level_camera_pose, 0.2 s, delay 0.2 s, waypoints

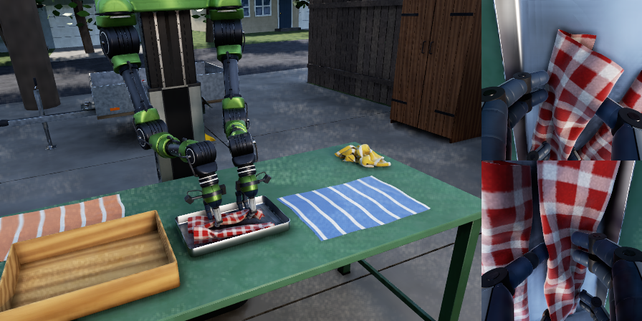R -117 639 1036, 0 96 27, -37 -25 90, 23, tips 0 -21 145, 12 19 147, -12 19 147. L -12 642 1084, -8 98 19, 37 21 -90, 30, tips 0 24 146, 12 -23 147, -12 -23 147. Base. Camera 673, -2 39 92, 100 5 0
R471660509500596527463475590023t500500500i500500500m500500500 L497660521492598519537521410030t500500500i500500500m500500500 B500500500

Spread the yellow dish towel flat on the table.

R471660509501597523464479591030t500498500i500504500m500504500 L497660520493598518538519409043t500507500i500493500m500493500
